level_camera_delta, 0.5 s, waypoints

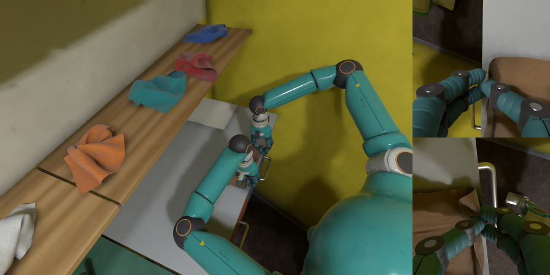R 181 813 707, 12 99 -8, 88 -15 -46, 0, tips 0 -4 147, 12 7 148, -12 7 148. L 109 811 544, 19 98 7, -88 14 45, 0, tips 0 7 147, 12 -3 147, -12 -4 148. Base. Camera 1659, -5 71 70, 100 7 0

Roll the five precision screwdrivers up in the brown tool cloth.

R502500499t500504497i500497498m500497498 L502500499501500501500t500495497i500501498m500504497 B500500500
